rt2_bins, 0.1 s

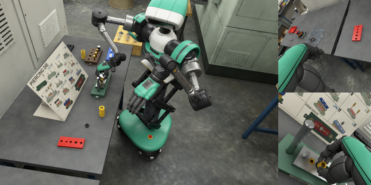R 409 -143 930, 3 -4 -100, 70 -71 5, 10, tips 15 32 124, 24 55 125, 6 59 125, -10 42 56, -22 42 51. L 500 339 1189, 0 0 -100, -100 0 0, 96, tips 15 12 123, 21 -106 124, 4 -106 125, -13 -107 122, -28 -104 102. Base. Camera 930 758 1849, -50 -50 -70, -78 62 11

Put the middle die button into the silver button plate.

0 128 128 128 128 128 128 255 128 127 128 128 128 128 128 129 129 128 128 128 128 128 128 128 128 128 128 128 128 0 128 128 128 128 128 128 128 128 128 128 128 128 128 128 128 128 128 128
